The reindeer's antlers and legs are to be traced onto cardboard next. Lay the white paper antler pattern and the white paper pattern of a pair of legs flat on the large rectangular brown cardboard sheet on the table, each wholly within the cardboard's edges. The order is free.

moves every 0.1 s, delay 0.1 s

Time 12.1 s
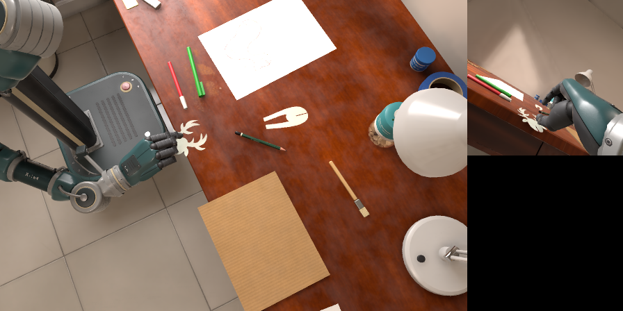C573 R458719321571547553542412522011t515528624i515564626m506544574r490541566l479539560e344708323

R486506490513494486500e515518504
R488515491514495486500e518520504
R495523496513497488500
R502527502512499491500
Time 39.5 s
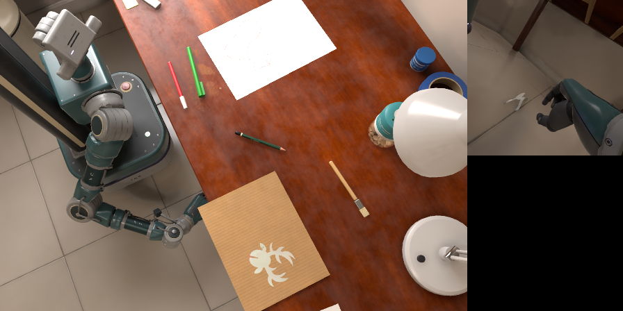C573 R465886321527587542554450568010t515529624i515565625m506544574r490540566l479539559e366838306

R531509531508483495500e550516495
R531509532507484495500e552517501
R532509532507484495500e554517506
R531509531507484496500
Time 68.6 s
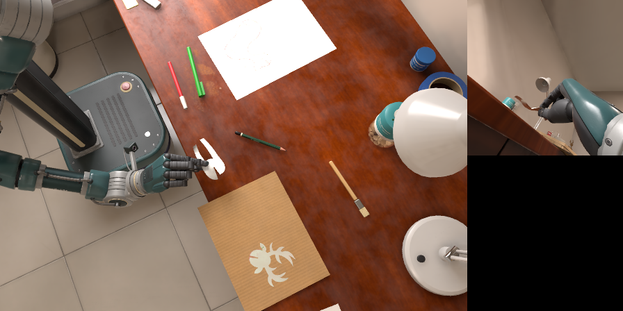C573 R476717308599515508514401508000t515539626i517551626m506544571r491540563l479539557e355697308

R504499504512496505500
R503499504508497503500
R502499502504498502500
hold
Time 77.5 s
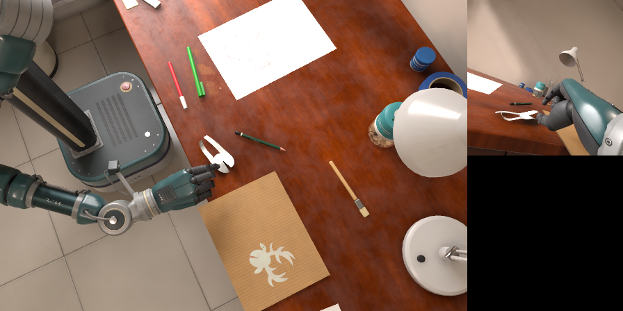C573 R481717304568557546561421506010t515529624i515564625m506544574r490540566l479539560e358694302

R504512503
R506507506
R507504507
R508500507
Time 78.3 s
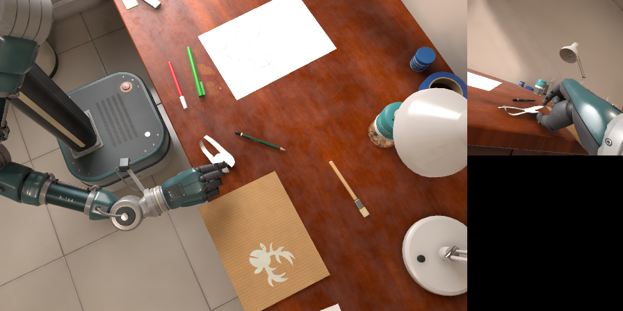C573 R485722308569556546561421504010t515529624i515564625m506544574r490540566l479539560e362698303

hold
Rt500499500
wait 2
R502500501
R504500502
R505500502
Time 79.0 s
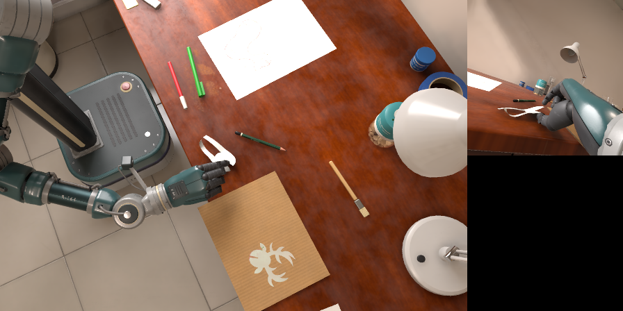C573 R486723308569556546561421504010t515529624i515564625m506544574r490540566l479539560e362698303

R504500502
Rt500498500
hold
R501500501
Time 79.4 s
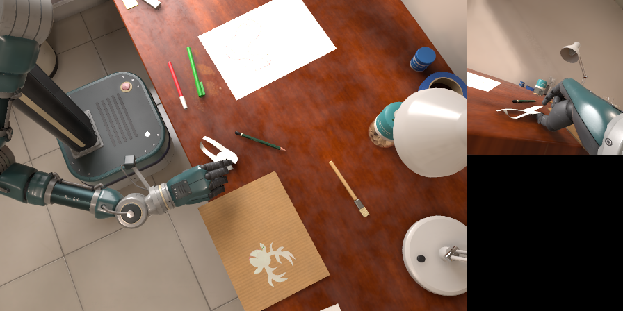C573 R488722309569556546561421504010t515529624i515564625m506544574r490540566l479539560e364699303

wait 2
Rt500504500i500496500
hold
Rt500504500i501496500
Rt500504500i501495500
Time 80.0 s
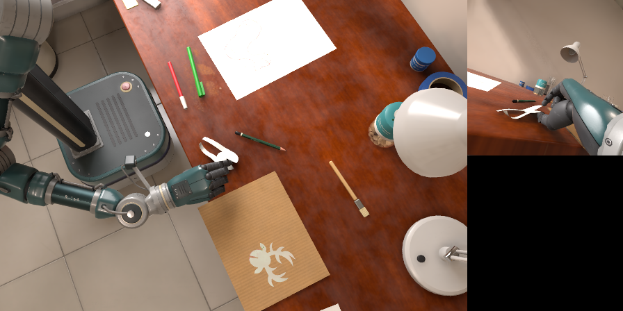C573 R488723309569556546562421504005t515532624i515561625m506543574r490540566l479539560e364699303

hold
Rt500503500i500496500
Rt499503500i500495500
Rt499504500
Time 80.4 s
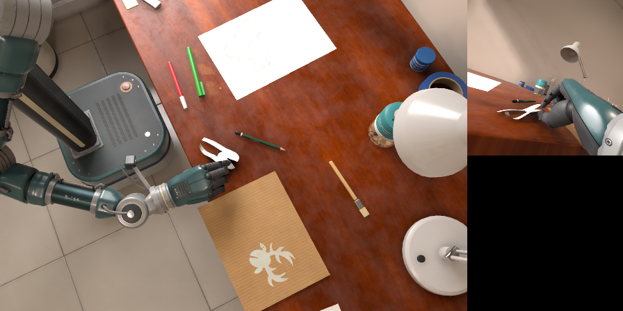C573 R488723309569556546561421504000t515536624i516556626m506543574r490540566l479539560e364699303

Rt500504500i501495500
Rt500504500i501495499
Rt500504500i501495499
Rt500505500i501495498
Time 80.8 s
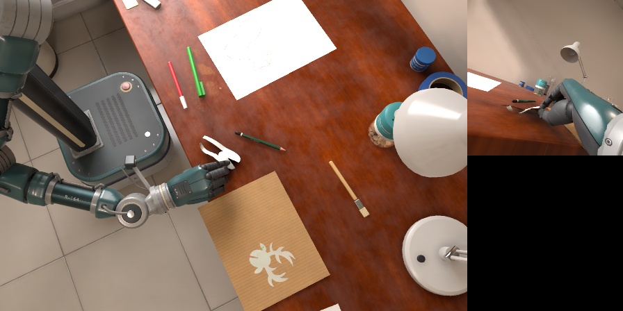C573 R488723309569556546561421504000t515538625i517552626m506543574r490540566l479539560e364699303

Rt500507499
Rt500507499i500497499
Rt501505498i500496499m500500499r500500499l500500499
Rm500500498r500500498l500500498
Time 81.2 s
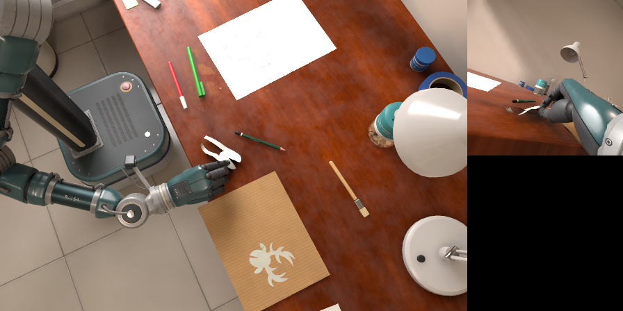C573 R488723309569556546561421504000t514540625i516553626m506543574r490540566l479539559e364699303

R500499501t501505498m500500497
Rr500500498l501500498
Rm500500498
R500499501
hold
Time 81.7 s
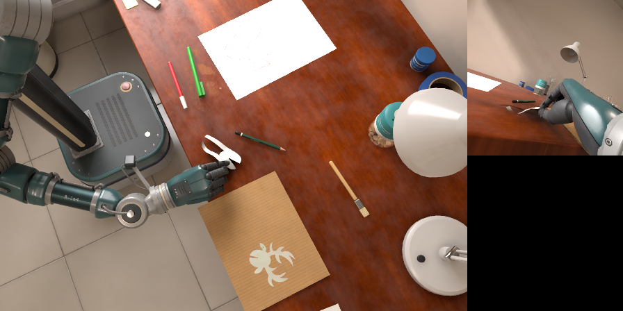C573 R488722309569556546561421504000t514539625i517552626m506544571r490540563l479539557e364699303

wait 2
Re501497496
Re502489488
Re502482482
Re504478479
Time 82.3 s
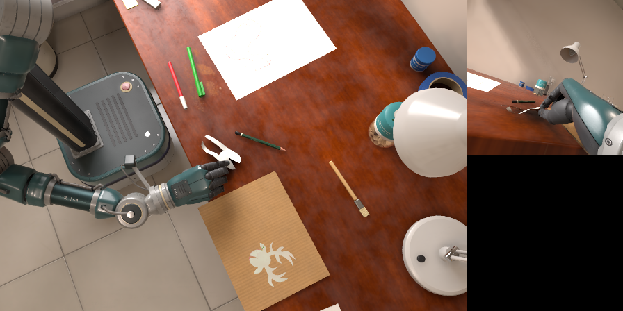C573 R488722309569556546561421504000t514539625i517552626m506544570r490540563l479539557e364697301

R500500502e505478480
Re506478481
Re508478481
Re509479482
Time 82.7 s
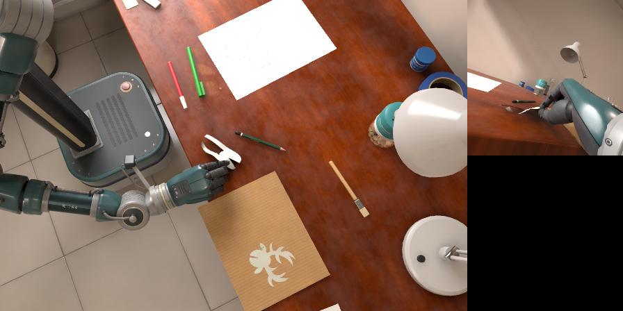C573 R487722309569556546562421504000t514539625i517552626m506544570r490540563l479539557e365688293

R499498501500501498500e505488490
R498495501501502495500
R494491501502504490500
R492488501503506487500
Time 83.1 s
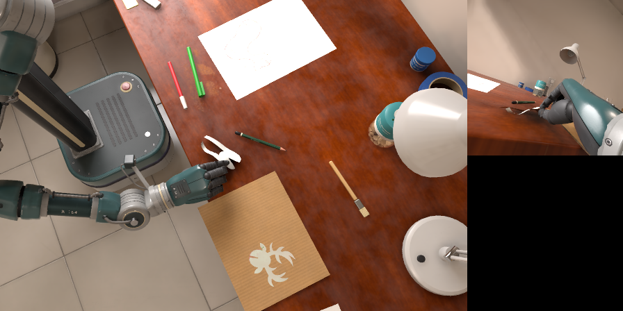C573 R487721309571554545559420503000t514539625i517552626m506544570r490540563l479539557e366683289

R488491501502509486500
R485496502499511487500
R482501503498514488500
R481501503498515489500
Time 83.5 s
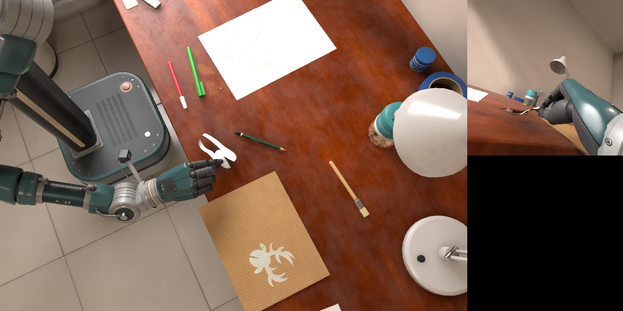C573 R483718308584539537544410495000t514539625i517552626m506544570r490540563l479539557e358693301

R481502503498515489500
R481502502498515489500
R482502503499515489500
R482502503499515489500i501496499e493514539
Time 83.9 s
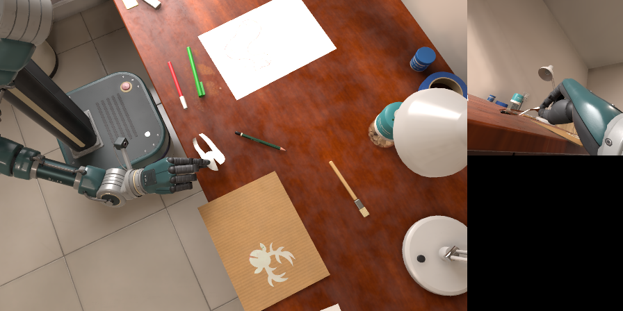C573 R475718308596524515526404490000t514539625i517552626m506544570r490540563l479539557e350705326

R486503502495512489500e499508521
R491505499490507490500e505506505
R497506497486502491500
R500506496484499492500
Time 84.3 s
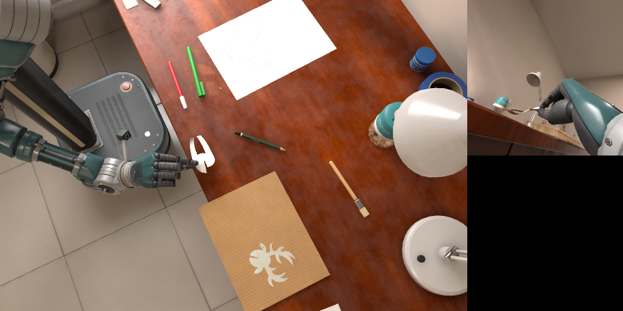C573 R470718308599512500512401493000t514539625i517552626m506544570r490540563l479539557e349707331

R502507496482498492500
R502507496481498492500
R502507496482498492500
R502506496482497493500
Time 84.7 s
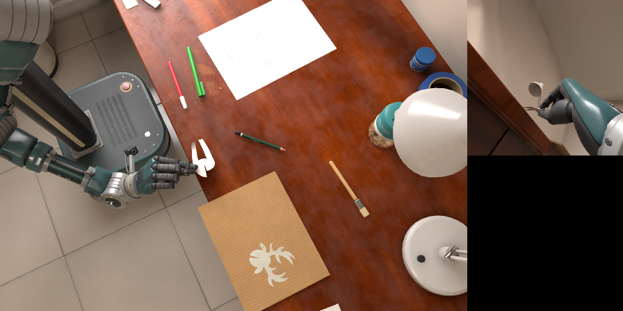C573 R470720306600500500500401517000t514539625i517552626m506544570r490540563l479539557e356710327

R502505496481497494500
R502504496481498495500
R501504496481499495500
R501504496481499495500
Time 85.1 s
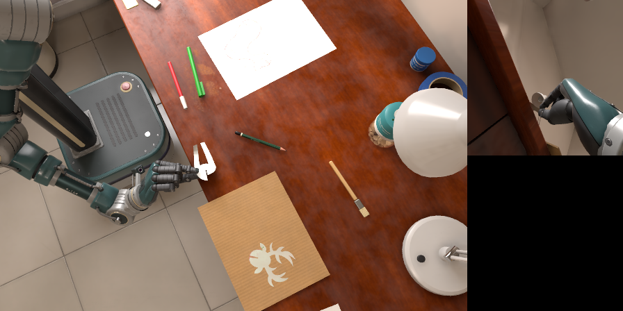C573 R471722304600491505490409541000t514539625i517552626m506544570r490540563l479539557e362711321

R502503496480499495500
R502503496480498496500
R502503496481498496500
R501503496482499496500
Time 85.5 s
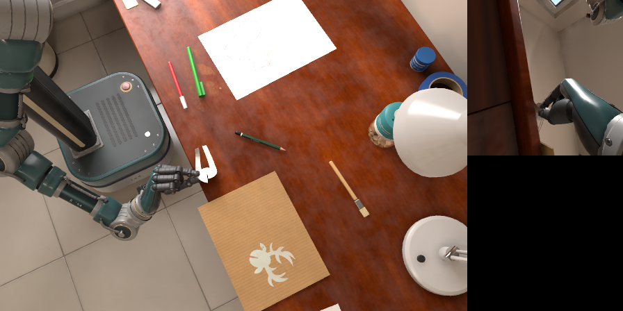C573 R471724302599486510483425564000t514539625i517552626m506544570r490540563l479539557e366710315

R501502497485499496500
R501502497488499498500
R501501499493499499500
hold
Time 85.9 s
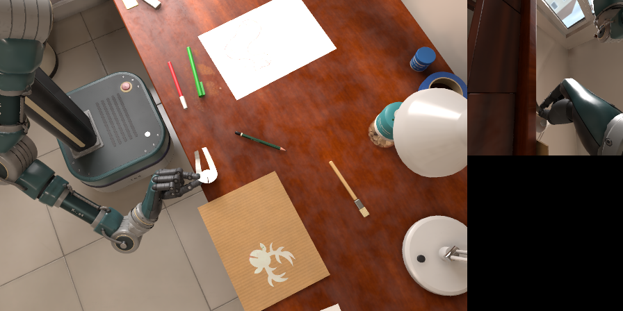C573 R471725301598484514479441578000t514539625i517552626m506544570r490540563l479539557e369709311

R500500501499500500500
hold
hold
R501500501498500499500
R501500501495500499500
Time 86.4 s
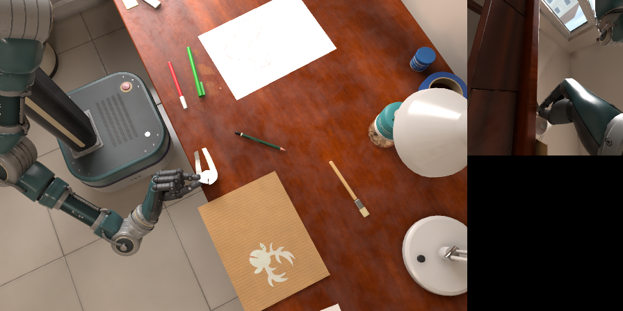C573 R471725300598484515478443579000t514539625i517552626m506544570r490540563l479539557e369708310

R501500500491499498500
R500500499488499497500
R500501499487499497500
R500501499487499497500
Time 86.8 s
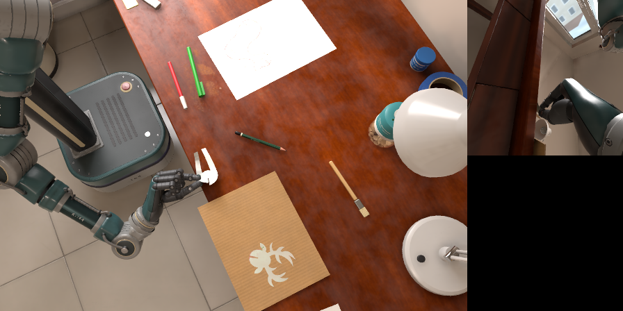C573 R472725300597483518476453585000t514539625i517552626m506544570r490540563l479539557e370707308

R501500500489499498500
R501500500492500498500
R500501501496500499500
R500500501499500500500
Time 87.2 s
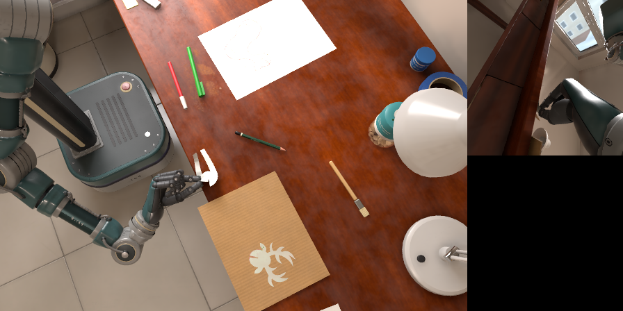C573 R472725300596482521474467591000t514539625i517552626m506544570r490540563l479539557e371706306

R500499501503500501500
R500497502507500502500
R500496503512500504500
R500495504516500505500
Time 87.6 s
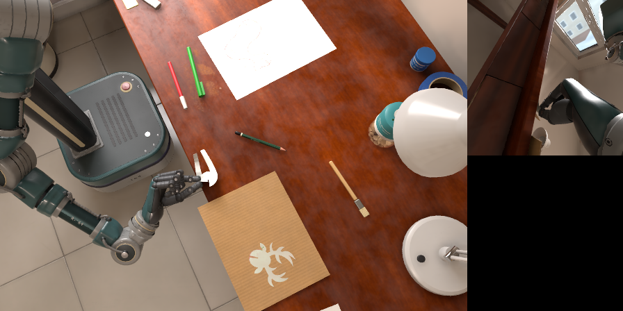C573 R472725300596482521474463589000t514539625i517552626m506544570r490540563l479539557e371706306

R500495504518500506500
R500494504519500505500
R500494504519501505500
R501494504519501506500
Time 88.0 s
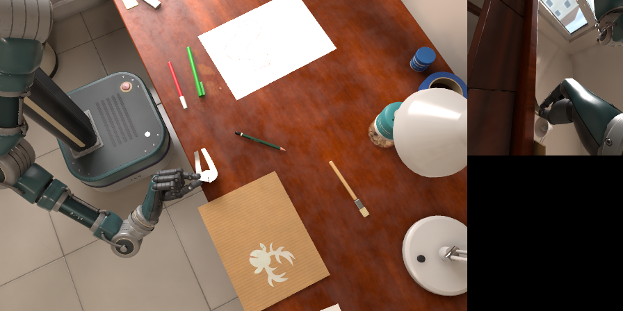C573 R472723301597485517478442578000t514539625i517552626m506544570r490540563l479539557e369707309

R501494504519500506500
R502494503519499507500
R503496503518498509500
R505497503516497510500
